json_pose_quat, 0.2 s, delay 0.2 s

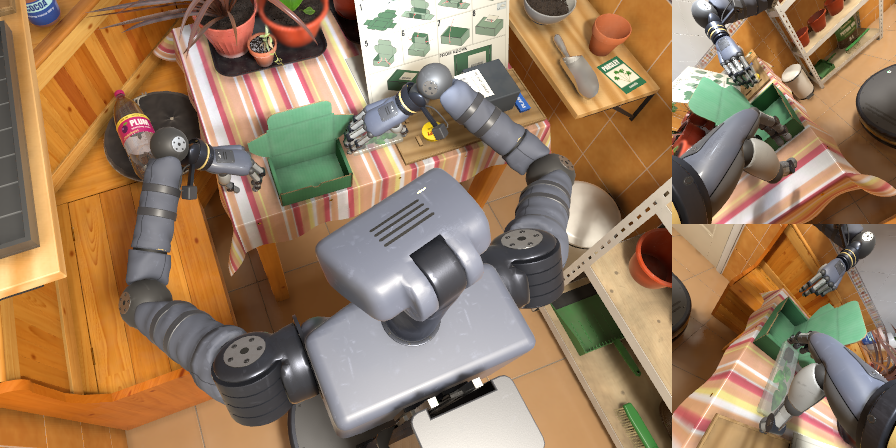R 532 -192 864, 18 -1 -98, 6 100 0, 96, tips 15 -21 117, 21 116 119, 4 115 121, -12 113 118, -28 105 101. L 541 136 851, -1 -7 -100, 14 99 -7, 28, tips 15 -26 124, 23 -68 126, 6 -68 125, -10 -41 66, -22 -39 59. Base. Camera -84 161 1880, 40 -16 -90, -38 -93 0
{"right": {"position": [0.532, -0.192, 0.864], "rotation": [0.088, 0.032, 0.996, -0.002], "gripper": 0.096, "thumb": [0.015, -0.021, 0.117], "index": [0.021, 0.116, 0.119], "middle": [0.004, 0.115, 0.121], "ring": [-0.012, 0.113, 0.118], "little": [-0.028, 0.105, 0.101]}, "left": {"position": [0.541, 0.136, 0.851], "rotation": [0.001, -0.072, -0.997, 0.034], "gripper": 0.028, "thumb": [0.015, -0.026, 0.124], "index": [0.023, -0.068, 0.126], "middle": [0.006, -0.068, 0.125], "ring": [-0.010, -0.041, 0.066], "little": [-0.022, -0.039, 0.059]}, "base": [0.000, 0.000, 0.000]}

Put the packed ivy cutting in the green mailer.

{"right": {"position": [0.532, -0.101, 0.860], "rotation": [0.088, 0.033, 0.996, -0.002], "thumb": [0.013, -0.020, 0.118], "index": [0.021, 0.109, 0.122], "middle": [0.004, 0.112, 0.121], "little": [-0.028, 0.106, 0.101]}, "left": {"position": [0.542, 0.136, 0.850], "thumb": [0.016, -0.026, 0.124], "ring": [-0.010, -0.041, 0.065], "little": [-0.021, -0.038, 0.059]}}
